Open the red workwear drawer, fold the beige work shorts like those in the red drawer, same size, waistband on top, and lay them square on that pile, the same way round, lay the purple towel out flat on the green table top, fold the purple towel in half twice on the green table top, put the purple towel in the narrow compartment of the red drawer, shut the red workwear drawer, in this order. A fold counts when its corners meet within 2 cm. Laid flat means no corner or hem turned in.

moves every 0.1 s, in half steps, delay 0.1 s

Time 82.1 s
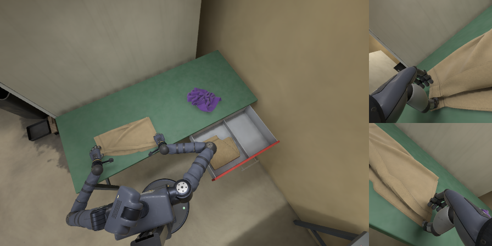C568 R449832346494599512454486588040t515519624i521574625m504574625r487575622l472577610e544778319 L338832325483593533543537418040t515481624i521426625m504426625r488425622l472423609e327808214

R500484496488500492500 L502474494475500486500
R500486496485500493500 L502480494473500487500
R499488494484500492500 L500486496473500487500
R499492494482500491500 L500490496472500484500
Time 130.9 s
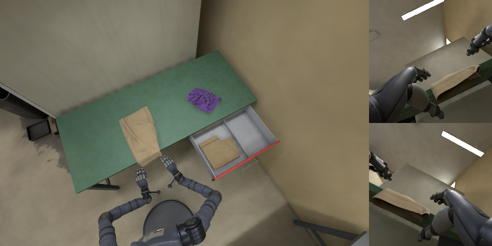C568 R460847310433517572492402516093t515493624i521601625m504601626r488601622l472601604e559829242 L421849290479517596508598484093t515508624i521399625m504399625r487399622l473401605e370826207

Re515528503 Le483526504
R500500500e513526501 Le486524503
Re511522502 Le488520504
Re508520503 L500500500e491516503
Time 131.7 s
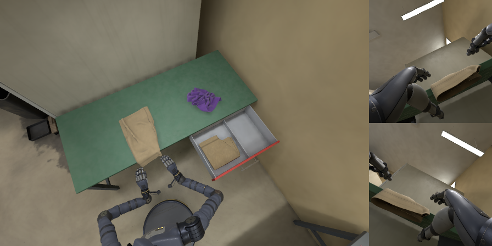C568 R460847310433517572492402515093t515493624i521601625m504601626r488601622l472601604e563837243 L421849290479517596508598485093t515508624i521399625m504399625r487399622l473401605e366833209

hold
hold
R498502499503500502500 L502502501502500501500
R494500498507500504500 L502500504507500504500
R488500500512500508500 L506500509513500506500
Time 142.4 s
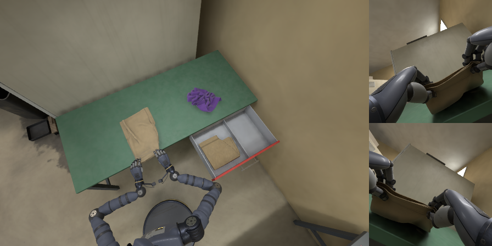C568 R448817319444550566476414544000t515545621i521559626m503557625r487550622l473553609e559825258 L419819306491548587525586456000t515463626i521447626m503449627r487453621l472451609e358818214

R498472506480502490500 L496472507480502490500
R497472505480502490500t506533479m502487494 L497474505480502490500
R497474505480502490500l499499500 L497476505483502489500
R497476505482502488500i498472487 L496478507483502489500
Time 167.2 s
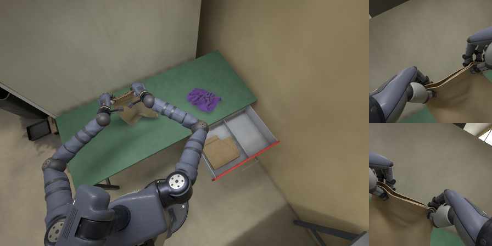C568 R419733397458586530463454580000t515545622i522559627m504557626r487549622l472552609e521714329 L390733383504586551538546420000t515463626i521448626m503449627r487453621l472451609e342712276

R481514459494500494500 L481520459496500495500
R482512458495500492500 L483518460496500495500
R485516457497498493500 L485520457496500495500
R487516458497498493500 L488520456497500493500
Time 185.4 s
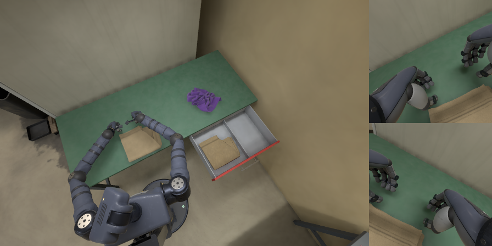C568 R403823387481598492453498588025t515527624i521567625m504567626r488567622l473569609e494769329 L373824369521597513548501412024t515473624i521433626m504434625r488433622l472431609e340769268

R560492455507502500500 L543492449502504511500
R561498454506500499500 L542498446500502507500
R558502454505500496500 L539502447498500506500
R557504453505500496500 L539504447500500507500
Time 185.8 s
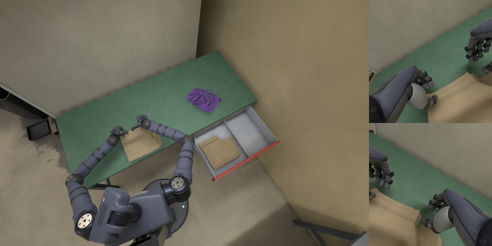C568 R416822377481598497454494589025t515527624i521567625m504567626r488567622l473569609e511771326 L382822358515598514546505412024t515473624i521433626m504434625r488433622l472431609e337770264

R554506449504500498500 L540506445500500507500
R554510449502500497500 L538506446500500504500e498510489
R544510457502500497500 L530508453500500504500
R533510467e538496486 L524508463500500504500
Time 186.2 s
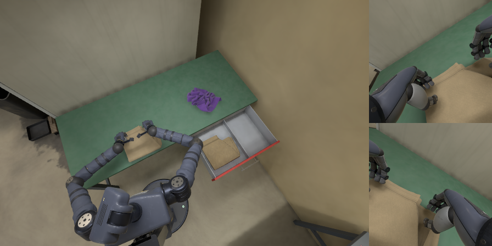C568 R427824367483599500454492589025t515527624i521567625m504567626r488567622l473569609e524772321 L389824347510598514546508412024t515473624i521433626m504434625r488433622l472431609e337773262

R520508477 L516506475
R511506486501498498500 L509504487
R506502494 L503502492
R502500497500500500500
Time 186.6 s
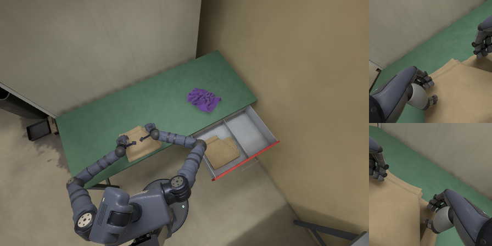C568 R430825364484599501454491588025t515527624i521567625m504567626r488567622l473569609e528772320 L391825343509599514546508412024t515473624i521433626m504434625r488433622l472431609e337775261

L500500500
R500500500
hold
R498498503 L502500497499500502500
R497500505 L504500493t500501500i500499500m500499500l500499500
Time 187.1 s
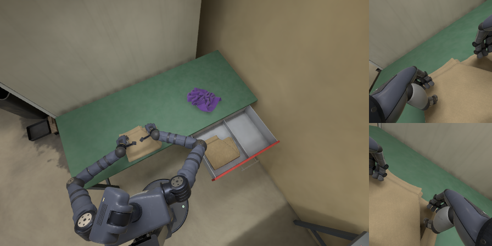C568 R430825364484599501454492588025t515527624i521567625m504567626r488567622l473569609e527772320 L391825343509599514546508412024t515473624i521433626m504434625r488433622l472431609e337775261

R496500509498500499500 L508500488
R494502513m500499500r500499500 L511502483497500501500t500502500i500499500m500498500r500499500l500499500
R492506519499500497500t501505499i500498499m500498499 L514506475496500502500i500499500
R490510522499500494500t500502500i500498500m500499500r500499500l500499500 L520510470496500502500t500502500i500498500m500498500r500498500l500498500
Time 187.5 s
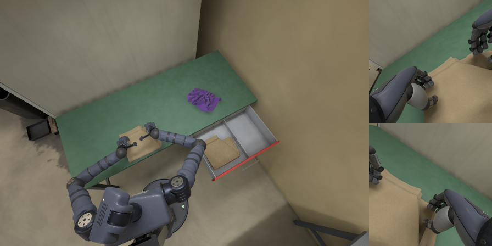C568 R429825366485599500454493588024t515527624i521567625m504566626r488567622l473569609e525772321 L393825340508599512546507412027t515474624i521432626m504432625r488432622l472430609e338776260

R490514522t501506499i500497500m500498500r500499500 L520514470496500502500
R490516520498500496500t500499500i500499500m500499500r500499500 L518518471496500502500r500498500
R494524517496500495500t500504499i500499499m500498499l500499500 L515524474494500501500e506508499
R493526515496500495500t500498501i500501500m500501500 L512526477494500501500e506506499
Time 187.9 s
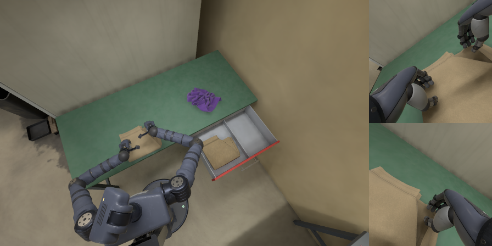C568 R427829371488599498454496588018t515531624i521564625m504564625r488566622l473568609e520772323 L397829334506599510546506411030t514476624i521430626m504430625r488430622l472428609e339778259

R496526509495500497500m500501500 L508524484e507510497
R497522505497500498500i500501501 L505522489498500499500e505510496
R499516502t500499500 L504516493498500499500
R499510502498500499500 L502508497
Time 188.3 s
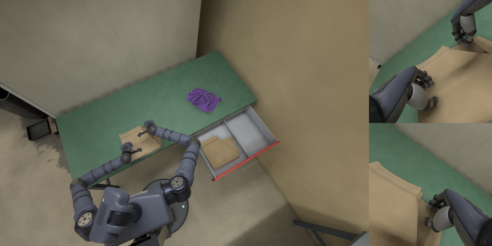C568 R427834372490599495453500589020t515529624i521565625m504565625r488565622l473567609e517774323 L399834330507600507546503411030t514476624i521430626m504430625r488429622l472428609e340780259

L501504498
hold
Lt501501500
hold
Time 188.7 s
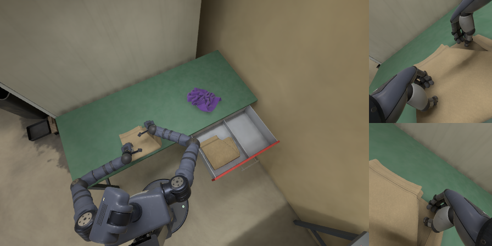C568 R427835373491599495453500589021t515529624i521565625m504565625r488565622l473567609e517774323 L399835330506600507546503411030t515476624i521430626m504430625r488429622l472428609e340780259

hold
L500504500
L500506500
L502508501
L502508501t500501501
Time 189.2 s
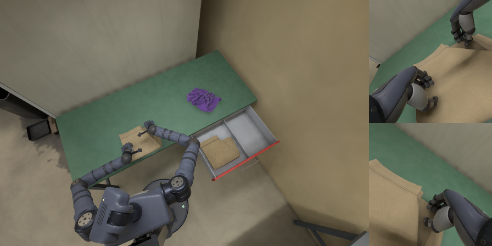C568 R427835372491599495453500589021t515529624i521565625m504565625r488565622l473567609e517774323 L399835330506600507546503411030t515476624i521430626m504430625r488429622l472428609e340780259

hold
L501506498
R500502500 Lm500499501
Li500499500
Lt501502500r500500499
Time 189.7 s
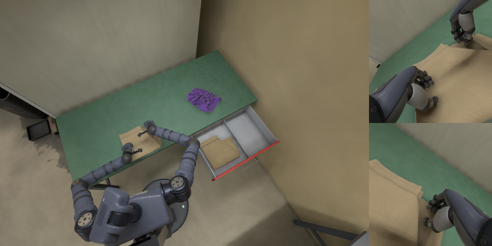C568 R427835372491599495453500589021t515529624i521565625m504565625r488565622l473567609e517774323 L399836330506600507546504411030t515476625i521431625m504430625r488430622l472428609e341781259

L500508500
Lm500499500
L501506498
Lr500500501
hold
Lm500498501
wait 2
R502504501 Li499499500
R502506501
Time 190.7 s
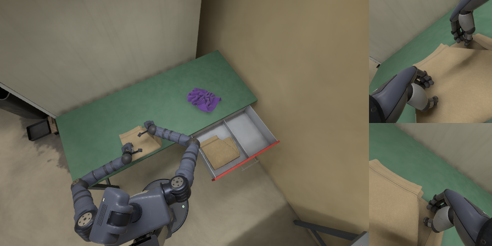C568 R427835372491599495453500589021t515529624i521565625m504565625r488565622l473567609e517774323 L399836330506600507546504411031t515476624i521430625m504430625r488430622l472428609e341781259

R502508501
R501508503
R501506503 Lr500500499
Li501500500
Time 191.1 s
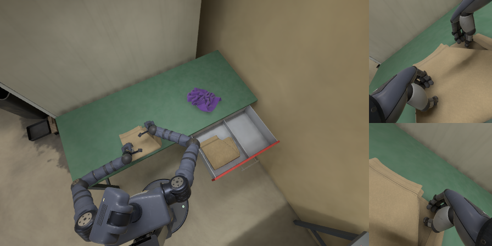C568 R427836373491599495453500588021t515529624i521565625m504565625r488565622l473567609e517774323 L399836330506600507546504411031t515476624i520430625m504430625r488430622l472428609e341781259

Lt502502500
L500508500
Rm500500501 Lt501503500r500500501
hold
hold
R501504503 Lt501502501
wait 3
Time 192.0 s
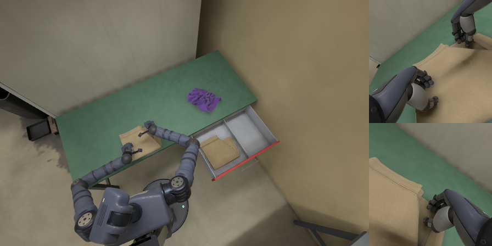C568 R427837373491599495453500588020t515529624i521565625m504564625r488565622l473567609e517774323 L399836330506600507546504411031t515476624i521430625m504430625r488430622l472428609e341781259

R502502501m500501500 Lm500497501
R504502500
R509500504
R511500505m500501500
R513500506 Lr500499499
R513500506
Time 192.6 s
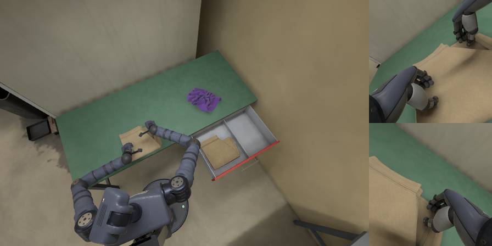C568 R429836373491599495453500588021t515529624i521565625m504565625r488565622l473567609e518774322 L399836330506600507546504411031t515476624i521430625m504430625r488430622l472428609e341781259

R513500506 Li500500501
R513502506
R514502504 Lr500500501
R514500504
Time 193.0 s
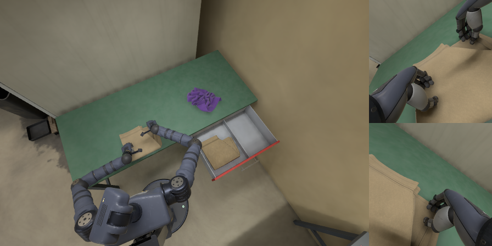C568 R432836374491599495453500589021t515529624i521565625m504565625r488565622l473567609e520773322 L399836330506600507546504411031t515476624i521430626m504430625r488429621l472428609e341781259

R514500504
R512502503m499500500
R508502503 Li500499500
R505502503 Li500499499
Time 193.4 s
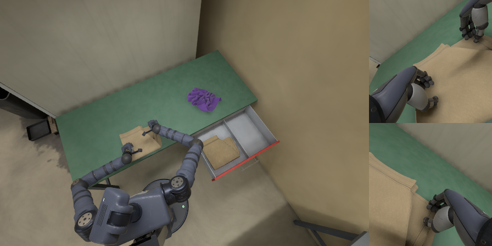C568 R434836375491599495453500588021t515529624i521565625m504565625r488565622l473567609e522773322 L399836330506600507546504411031t515476624i521431626m504430625r488429622l472428609e341781259

Rm500500501
hold
R502500501
hold
hold
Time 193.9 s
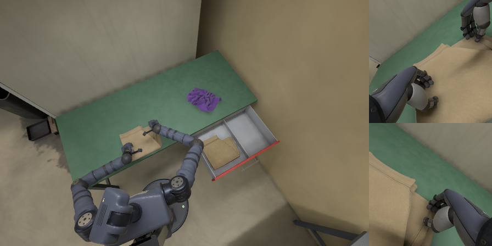C568 R435836375491599495453500589021t516529624i521565625m504565626r488565622l473567609e523773322 L399836330506600507546504411031t515476624i521430625m504430625r488429622l472428609e341781259

Rt499499501m501499500 Lt501503501
R499504502 Lr500501500
R499506502m500499499
R500506500t499500500m500500499 Lt501503500m499497501
R500506500 Lr499500500
R500506500t499500499
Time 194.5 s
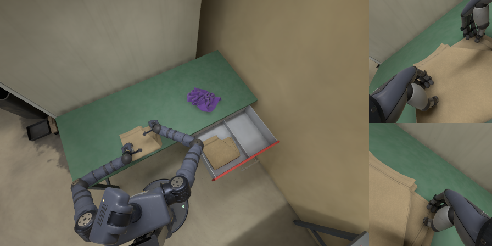C568 R435837375491599495454500589021t515529625i521565625m504564625r488565622l473567609e523773322 L399836330506600507546504411031t515476624i521430625m503430625r487430622l472428609e341781259

Li499500501m500496501
R500506500
Rt498500500m500501501
Lr501500500
Li500499500
Li501499500m501497501
Rm499501501
hold
R501506498 L501506498i500499499
R502506497 L503508495t501503501
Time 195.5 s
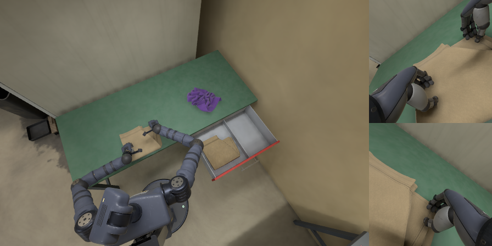C568 R435837375491599495453500589021t514529624i521565625m503564625r488565622l473567609e522773321 L399836330506600507546504411031t515476624i521430625m504429625r488430622l472428609e341781259

R504506493 L505508492m500498501r500499500
R508508488 L508508488
R510508485m501501501 L510508485m499499501
R510508485t500499500 L509508482t501505501i500501501
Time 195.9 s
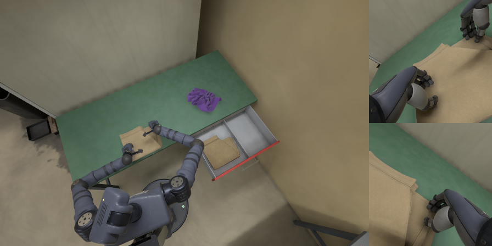C568 R436837373491599495453500589020t514530624i521565625m504565625r488565622l473567609e524773321 L400836329506600508546504411031t516475624i521429625m504428626r488429622l472428609e341781258

R510508485 L509510482t500506501m499500500r499501500
R509508482 L509510482r500501500
R509508482t500499501 L509510482
R509508482t500498501 L510510480t500507500m500501500
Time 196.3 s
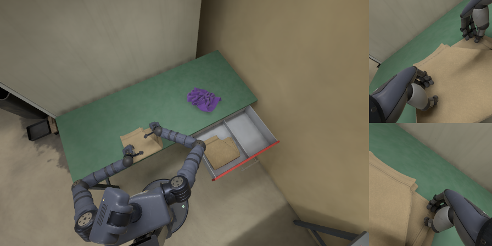C568 R437837370491599495454500589020t514530624i521565625m504565625r488565622l473567609e527773319 L402836326506599508546504411031t516475624i521430626m504429625r488430622l472428609e341783257

R509508482 L509510479i500501499
R508510484t500498500 L508510481t500507501
R508510484m499501500 L509510482
R511508483t501498500 L509510482t500503501i500501500r500503500l500503500
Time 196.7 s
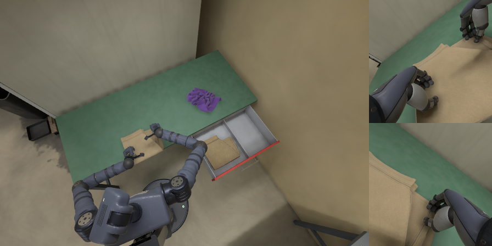C568 R439837367490599495453500589020t515530624i521565625m504565625r488565622l473567609e529774318 L403836322506599508546504411031t516476624i521430625m504430625r488430622l472428609e341784256

R510508485 L509510482t500495499i500504500m500502500r500505500l500505500
R508510488t500497501 L507510485t500489497i500507499m500504499r500505500
R507508490 L505510489t500491498l500503500
L503508492t500497500i500502500r500503500l500503500
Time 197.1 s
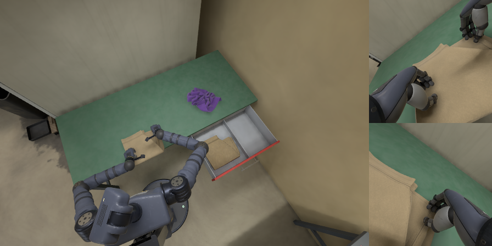C568 R440837364491599495453500588021t515529624i521565626m504565625r488565622l473567609e531774317 L405836320506600508546504411019t516468622i521436624m504431625r488435622l472433609e342785255

Rm500500501 Lt500502501
R502510497 Lm500502500
Lt499503501r500503500l501502500
Lt499503501i500499500
R501508498t500497500 Lt499504501
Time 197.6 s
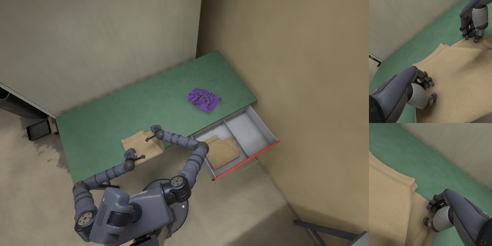C568 R440837364491599495453500588020t515529625i521565626m504565625r488565622l473567609e531774317 L405836319506599508546504411020t516469623i521436625m504432625r488437622l473437609e342785255

R501502498500502500500m501501502 L501502498
R502492497502502501500t500495500i500502500m501503502r500502500l500502500 L500492496m500502501
R503476495505500503500t500495500 L502476494503498502500t500504501i500498501m500500501r500498500l500497500
R504460486511500505500t500493500i500504500m500506500r500505500l500505500 L504462491507498504500t500506501i500495501m500497501r500492500l499492500
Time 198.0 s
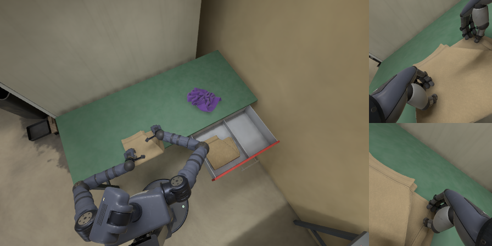C568 R441835364490599497454498589026t515525624i521566626m505567627r488567622l473569609e533773316 L405834319506600508546505412023t515472624i521434625m504433625r488438622l473436609e342785255

R512450467516500508500t500497500m500504499 L510454478512498508500t500507501i500493501m500494500r500490500l500490500
R520452446520500510500t500498500i500504500m499504499r500504500l500504500 L514456464518500509500t500504500i500496500m500496500e503500502
R527466432523500512500t500499500i500504500m499503499r500504500l500504500 L518468457521500511500t500505500i500495500m500495500r500493500l500493500e507506500
R530480424523500512500t500497500i500505500m500504499r500504500l500504500 L518484454523500512500t500503500i500498500m500498500r500497500l500496500e514514497
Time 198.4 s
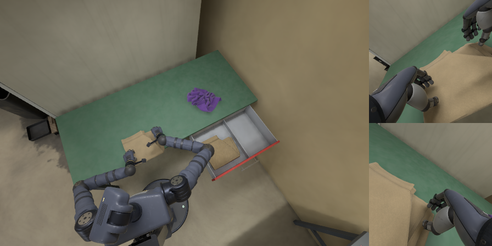C568 R444825354483598511455482587035t515522624i521571626m504572626r488572622l473574609e543772310 L407825313499598520546518413036t515478624i521428626m504427626r488427622l473426609e342785256

R531490422523500512500r500503500 L519496455521500511500t500505500i500496500m500496500r500496500l500495500
R531496422521500511500t500496500i500504500m500503500r500503500l500504500 L517500459521500511500
R532500421521500511500m500502500e546498447 L516502460521500511500t500504500i500496500m500496500r500496500l500497500
R534500422521500511500t500496500i500504500m500504500r500504500l499504500 L517504459520500513500t500503500i500497500l500497500e525530483
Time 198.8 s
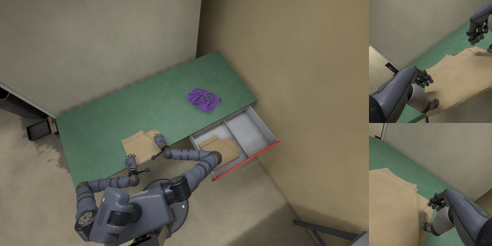C568 R451823338474593527457464583043t515518624i521576626m504576625r487576622l473579609e553772298 L411824304491593536544536418045t515483624i521423626m504423626r488423622l472421609e346789254

R534502422521500511500 L517502459521500511500t500503500i500497500m500497500r500497500l500497500e528538471
R533504424524498511500t500496500i500504500m500504500r500504500l500503500 L520504458523500512500t500503500i500497500m500497500r500497500l500497500e528542464
R528506430527498513500 L519508460526500515500t500503500i500497500r500497500e531540460
R526512438528500516500t500496500i500503500m500503500r500504500l500503500 L518512461528500516500t500503500i500497500m500497500r500496500l500497500e530538457
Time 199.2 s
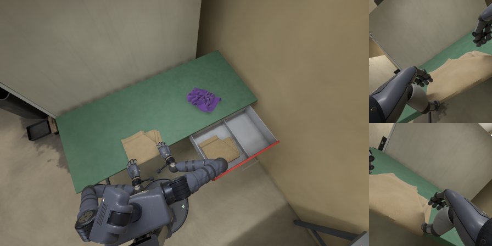C568 R457823323466584543461446575052t515514624i521580626m504580625r487581622l473583609e561772287 L414824296483584551539554425052t515487625i521420626m504419626r488419622l472417609e352798247

R523524446528500516500 L518518461528500516500e529536455
R520532451529500514500t500497500i500503500m500503500r500503500l500503500 L517526463529500514500t500503500i500497500m500497500r500497500l500497500e528534454
R516536460529500514500r500502500 L514532471529500514500e526530453
R511540472528500516500t500498500i500502500m500503500r500502500l500502500 L510534480528500516500t500502500i500498500m500498500e525526454
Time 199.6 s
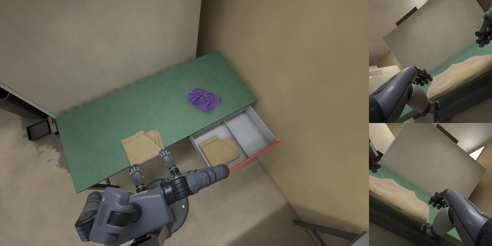C568 R462828313458569560468427561058t515510624i521584626m504583625r487584622l473586609e561777279 L418829289474569568532572439059t515490625i521416626m504416626r488415622l472413609e358805237

R507542485528500516500 L505538489528500516500e524522459
R502544494529500514500t500498500i500501500r500501500l500501500 L500540496529500514500t500501500i500499500r500499500l500499500e524518463
R499540497524500511500 L501538498524502511500t500501500e523516468
R499534497518498509500 L500532500518500509500e520514470
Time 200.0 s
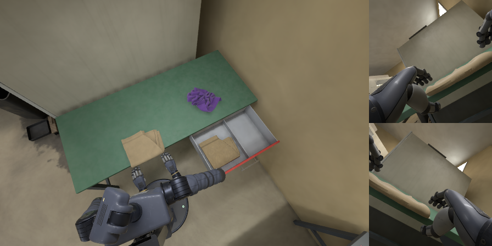C568 R462836312452550572476414545061t515508624i521585626m504585625r487585622l472588609e555786275 L418836288468551580524586455061t515491625i521415626m504415626r488415622l472412609e363809229

R501524498512498508500 L499522502512500508500e516510475
R500514500507500504500 L500512500507500504500e511504483
L500506500e505502492
hold
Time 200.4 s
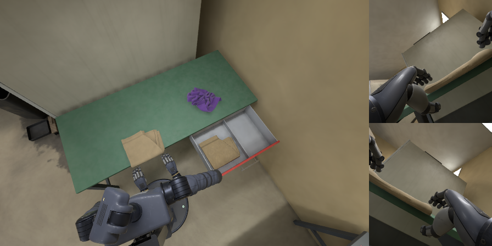C568 R462839311449544574480410539062t515508624i521585626m504585625r487585622l472588609e552789274 L418839288466544583521590461061t515491625i521415626m504415626r488414622l472412609e366811225

hold
hold
R499502502 L499500502
R497502505 L497500505e499502490
R493500510 L493500510e498502484
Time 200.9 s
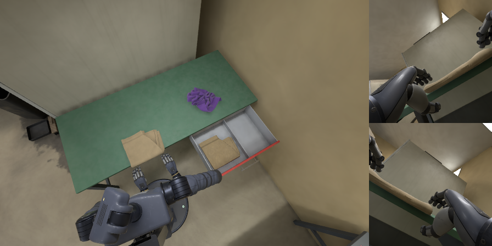C568 R462839312450544574479410539062t515508624i521585626m504585625r487585622l472588609e552790274 L418839289466545583521589460061t515491625i521415626m504415626r488414622l472412609e366811224

R490500515 L491500513e497500486
R487500520 L490500520e496500488
R486500525t501501500 L486500525i500499500l501501500e496500483
R485498526m500499500 L485500526i500500499l500500499e498500482
